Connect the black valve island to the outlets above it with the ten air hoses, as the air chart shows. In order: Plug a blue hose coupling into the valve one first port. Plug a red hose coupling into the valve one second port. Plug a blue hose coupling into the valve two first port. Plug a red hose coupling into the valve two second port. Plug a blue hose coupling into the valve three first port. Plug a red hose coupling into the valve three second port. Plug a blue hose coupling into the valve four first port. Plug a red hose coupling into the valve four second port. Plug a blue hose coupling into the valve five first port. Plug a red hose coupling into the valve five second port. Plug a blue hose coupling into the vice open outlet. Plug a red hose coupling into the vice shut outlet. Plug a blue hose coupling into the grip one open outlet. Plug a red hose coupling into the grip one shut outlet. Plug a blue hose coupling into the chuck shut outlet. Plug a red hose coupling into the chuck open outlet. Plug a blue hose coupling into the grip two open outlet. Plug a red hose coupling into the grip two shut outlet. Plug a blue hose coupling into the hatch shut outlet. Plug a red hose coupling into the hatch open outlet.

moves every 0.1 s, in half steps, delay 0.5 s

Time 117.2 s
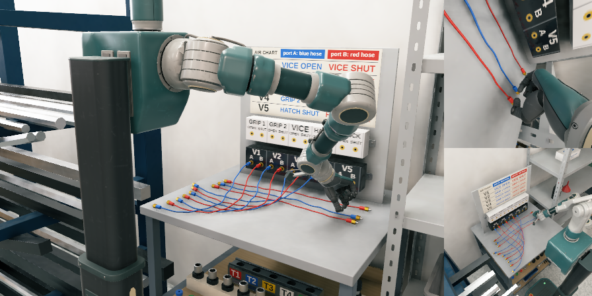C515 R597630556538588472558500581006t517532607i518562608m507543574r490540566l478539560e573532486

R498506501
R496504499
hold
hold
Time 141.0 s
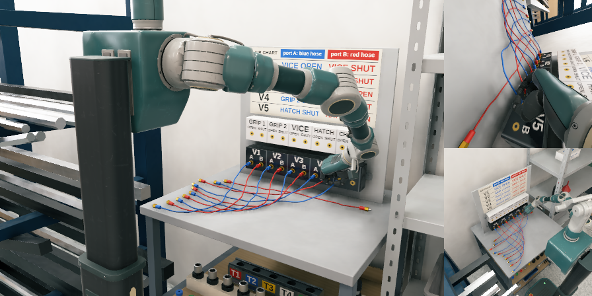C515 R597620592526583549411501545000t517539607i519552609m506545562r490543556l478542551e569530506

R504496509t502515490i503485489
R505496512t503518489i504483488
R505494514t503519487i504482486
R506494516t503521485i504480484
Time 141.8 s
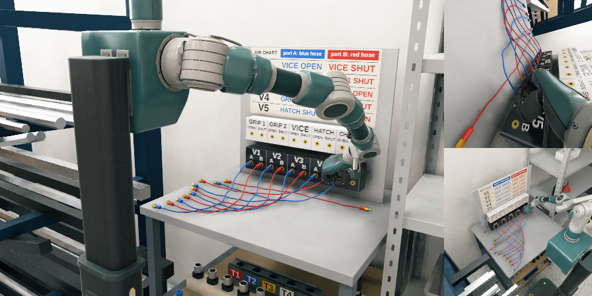C515 R599620593525584548411501545000t518540606i519552608m506545562r490543556l478542551e567533509

R506492516
hold
hold
R503492513t504522486i505479485
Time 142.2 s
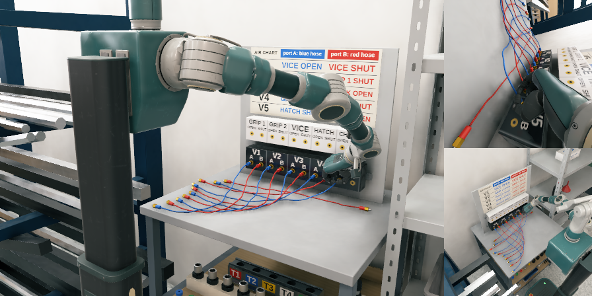C515 R599620594525584548411501545000t518540606i519552608m506545562r490543556l478542551e566534512

R499492510t503513500i501488501m500500502r500499502l500499501
R498492508t499483519i496522519m500499504r500498505l501498505
R499494506t497454517i496549516m500500508r500496507
R501496504t496449510i496558507m500499510r500498507
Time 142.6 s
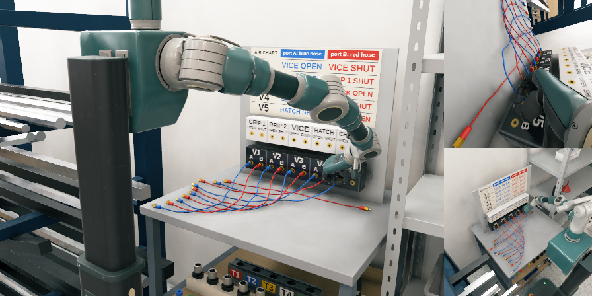C515 R600620594525584548411501545000t518540605i519552607m506545562r490543556l478542551e565535513

R491504496t497462498i499534496l500500502
R487494495t499485497i499520494r500501503l500500502
R483490494t499496499i499515495
R482480489499504504500i500514495r500500501l500500502
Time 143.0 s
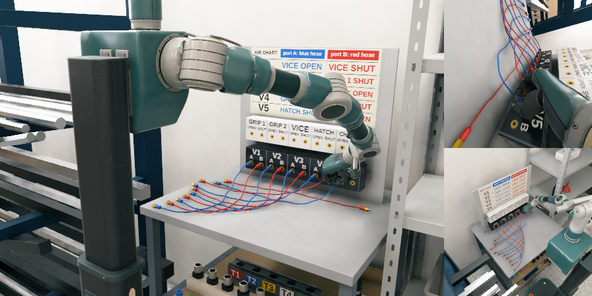C515 R599619594526583549411501546003t520534619i518560622m506544565r490542559l478540554e566534511

R482470483498512508500i500512495
R484464481497522512500
R487466480496528516500l501499501
R491468479496532517500e515480458
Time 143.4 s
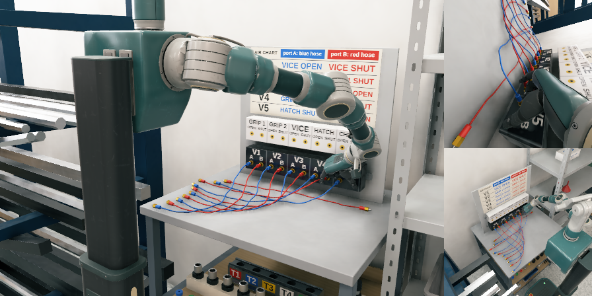C515 R600620595526583549411501546071t515486622i515601625m506543574r490540565l478540557e567533510

R493472480496532517500e512484462
R495474480498532516500i497507496e510480469
R497476479498532516500e508478475
R500480477496532516500i497505497e507484473
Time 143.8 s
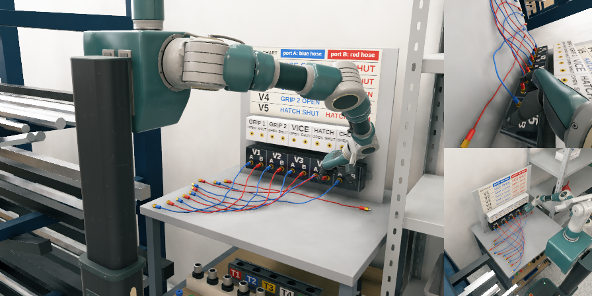C515 R598615591527586543417498556073t515487623i517607623m506543574r490540566l478540559e571526504

R502482478496532516500i497504497e506490475
R504486478496532516500i499501499e504486478
R504490476494532515500i501498501e503484482
R504490476494530515500i501498501e503488482
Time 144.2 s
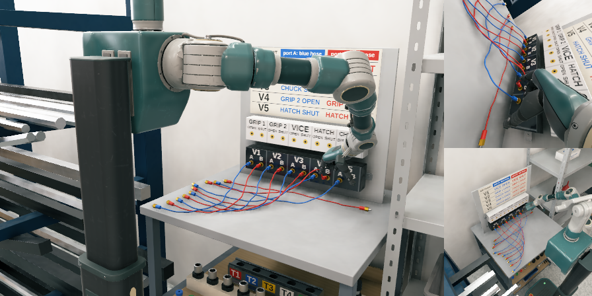C515 R597610587525590534434491574074t515487623i516608623m506543574r490540566l479539560e574520496

R506490477494530515500i501499500
R506492477496532516500
R506494477496532516500
R508496477494532515500
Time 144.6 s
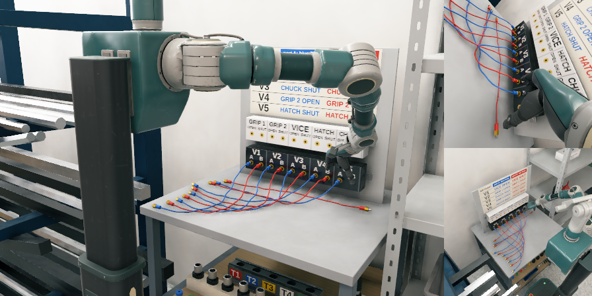C515 R598607582522594525455486588073t515487623i514607623m506543574r490540566l479539560e575516490

R510496478494532515500
R512498478494532515500
R514500479494532515500
R513502481495532513500
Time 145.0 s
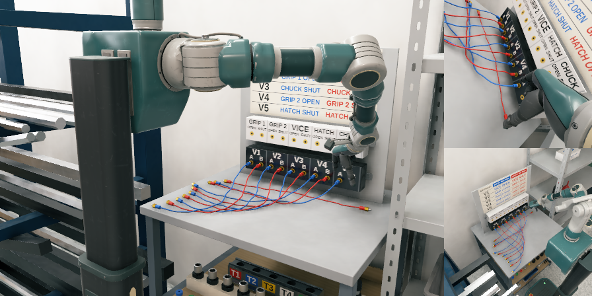C515 R600606576515597518479486597070t515487623i515602625m506543574r490540566l479539560e575511486

R515504483495530513500
R517508482494530515500
R519510484494532515500
R519514488494534515500
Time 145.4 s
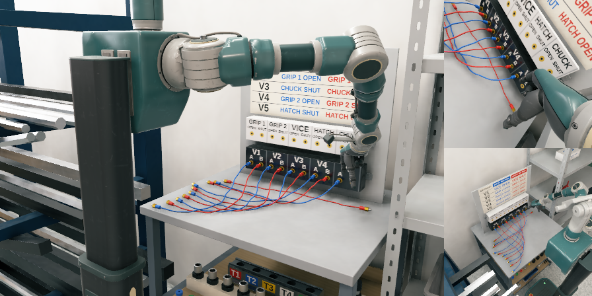C515 R602606571506599511504489599070t515487623i515601625m506543574r490540566l479539560e575507486

R518514494494534515500
R518516501494532515500
R519518505495530513500
R519524513495524511500
